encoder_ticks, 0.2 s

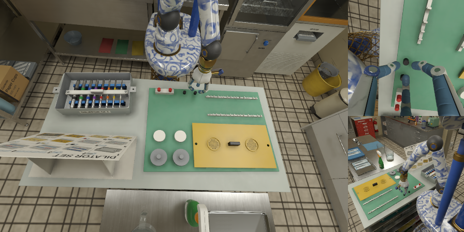R joints -29 13 3 133 -2 33 52, 333 169 61, 0 0 -100, 95 -31 0, 30, tips 0 -23 146, 19 11 146, -20 11 147. Torso joints 583. Base. Camera 811 1 732, -42 7 -91, -2 100 8
1716,2199,2083,3565,2027,2428,2639,30,0,-23,146,19,11,146,-20,11,147,583,0,0,2048

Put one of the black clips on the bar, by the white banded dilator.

1716,2226,2081,3568,2024,2398,2641,29,0,-23,146,20,11,146,-20,11,147,583,0,0,2048
